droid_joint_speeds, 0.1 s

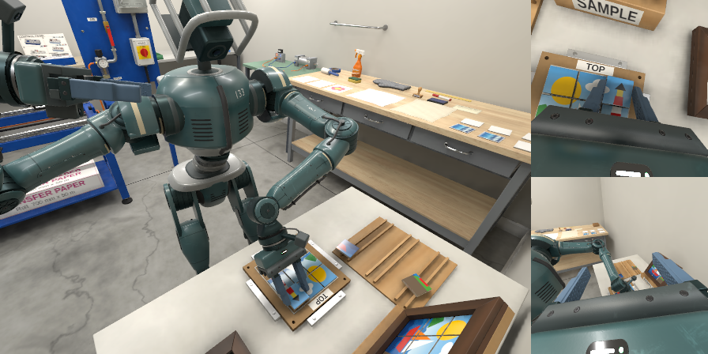R joints 51 70 0 114 -44 68 -33, 358 -226 488, 31 94 -17, 94 -27 23, 110. L joints 85 6 -107 87 -133 76 99, 536 -28 40, 60 6 -80, 8 -100 -2, 47. Torso joints 396. Base. Camera 786 -275 603, -69 44 -57, 54 84 1

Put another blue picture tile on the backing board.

[0.04, 0.00, -0.04, 0.01, -0.01, -0.01, 0.02, 0.00, -0.06, 0.01, -0.03, -0.03, -0.06, -0.05, 0.02, 0.60, 0.000, 0.000, 0.000, 0.00]
